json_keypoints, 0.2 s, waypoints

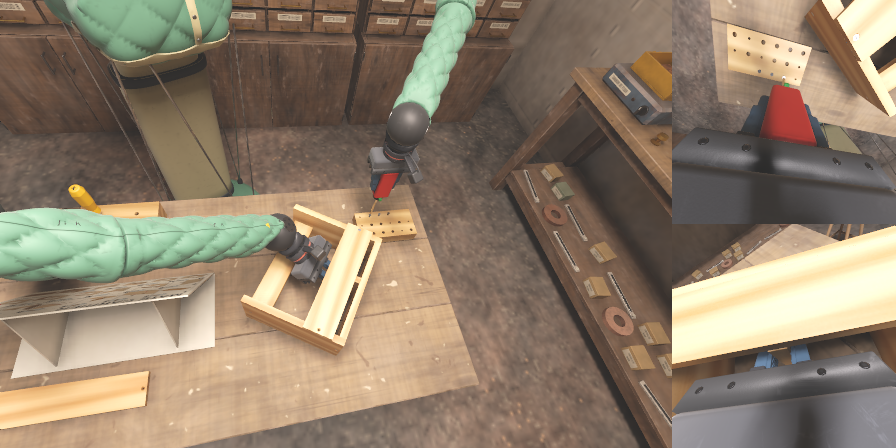R 767 87 79, 69 44 -58, 54 -84 0, 16. L 642 304 199, -1 0 -100, -42 -91 0, 42. Base. Camera 950 -182 868, -35 39 -85, 58 80 13
{"right": {"points": [684.2, 34.3, 148.4, 757.0, 102.4, 79.4, 776.3, 72.5, 79.3]}, "left": {"points": [642.7, 303.2, 319.4, 629.1, 275.5, 199.3, 655.2, 331.6, 199.4]}, "base": [0.0, 0.0, 0.000]}

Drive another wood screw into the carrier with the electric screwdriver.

{"right": {"points": [683.6, 34.1, 148.6, 760.8, 95.4, 79.4, 771.7, 78.3, 79.4]}, "left": {"points": [644.6, 302.1, 317.7, 633.1, 279.0, 197.7, 655.0, 326.1, 197.7]}, "base": [0.1, -0.1, 0.000]}
